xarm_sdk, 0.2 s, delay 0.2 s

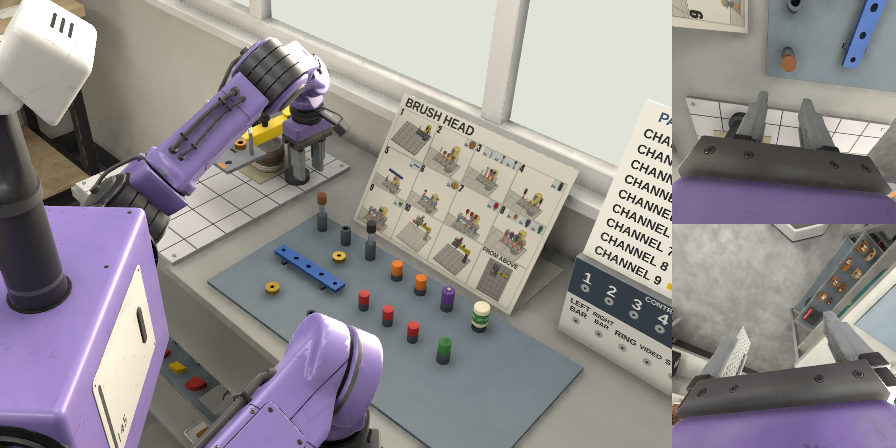R 380 -188 333, 0 0 -100, 0 100 0, 94. L 299 705 147, 0 1 -100, -71 -70 -1, 40. Base. Camera 398 -591 1001, -3 79 -61, 100 3 0
right.set_servo_cartesian([380.1, -188.5, 333.4, 180.0, 0.0, -179.9])
right.set_gripper_position(850)
left.set_servo_cartesian([298.7, 705.1, 147.3, -179.7, 0.2, -45.3])
left.set_gripper_position(364)
base.move(0.0, 0.0, 0.0)

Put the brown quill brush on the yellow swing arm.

right.set_servo_cartesian([379.9, -188.5, 333.4, 180.0, 0.0, -179.9])
left.set_servo_cartesian([312.6, 691.5, 132.6, -179.6, 0.2, -45.3])
base.move(-0.1, 0.0, 0.0)
